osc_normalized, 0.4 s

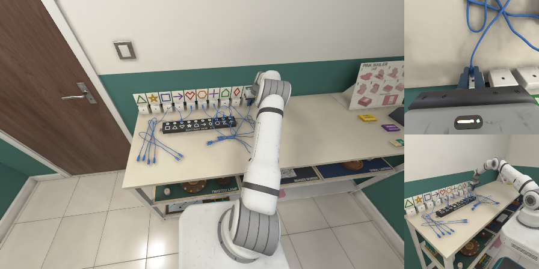R 786 -256 48, 26 1 -97, -3 100 0, 10. Base. Camera 0 143 687, 64 -6 -76, -9 -100 0

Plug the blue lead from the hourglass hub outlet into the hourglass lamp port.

[0.074, 0.005, 0.006, 0.000, 0.000, 0.000, 1.00, 0.000, 0.000, 0.000]
